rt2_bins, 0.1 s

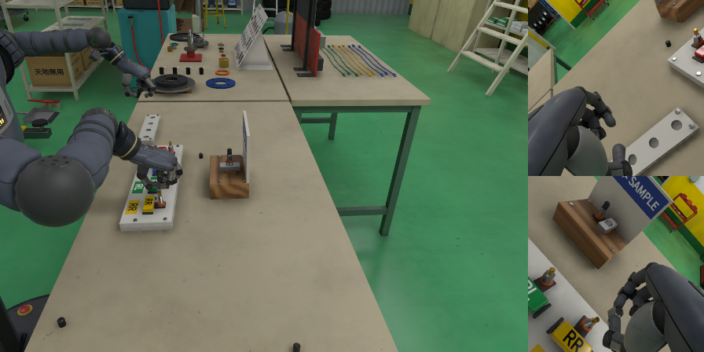R 455 -94 85, 6 1 -100, 99 16 6, 3, tips 18 33 106, 18 58 108, 7 45 62, -10 42 56, -22 42 51. L 401 419 123, 5 -1 -100, -96 26 -6, 14, tips 17 -27 106, 18 -67 108, 7 -44 74, -10 -40 66, -21 -39 60. Base. Camera 478 -925 621, 22 82 -52, 97 -24 3

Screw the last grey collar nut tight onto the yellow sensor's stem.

0 127 129 128 128 128 128 255 128 128 128 128 128 128 128 128 128 128 128 128 128 128 128 128 128 128 128 128 128 219 128 128 128 128 128 128 128 128 128 128 128 128 128 128 128 128 128 128
